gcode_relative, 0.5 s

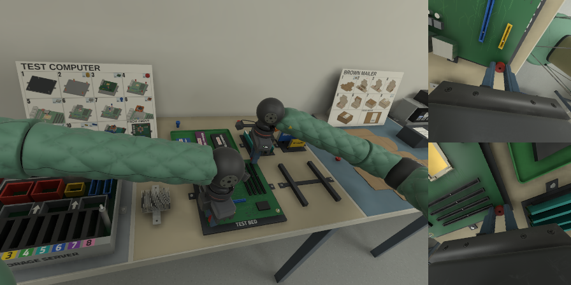R 711 -109 848, -1 0 -100, 98 -18 -1, 19. L 494 108 847, 0 1 -100, -99 -17 0, 20. Base. Camera 208 247 1380, 72 -27 -64, -23 -96 14

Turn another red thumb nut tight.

T1 G91 G1 X-0.1 Y0.0 Z0.2 A0.0 B-0.3 C17.0 S34.5
T2 G91 G1 X0.3 Y-0.2 Z0.0 A-0.1 B-0.5 C16.5 S34.6
